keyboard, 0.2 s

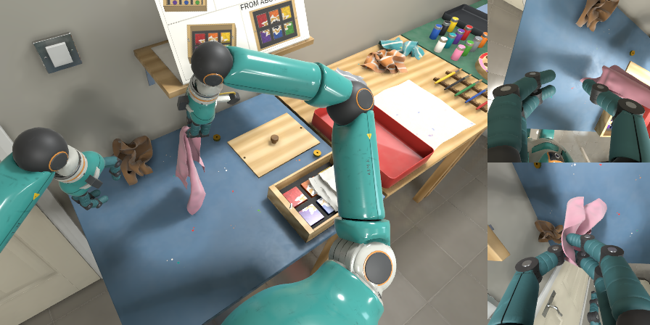R -101 548 541, -25 93 27, 33 34 -88, 0, tips 0 -4 145, 12 5 146, -12 1 147. L -279 601 408, 5 93 37, 56 -34 76, 36, tips 0 27 146, 12 -25 146, -12 -25 146. Base. Camera 862, 3 78 63, 100 -3 0

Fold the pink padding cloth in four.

R> d4 r7 s2 k1 e4 j1 L> d2 f8 s5 q5 l6
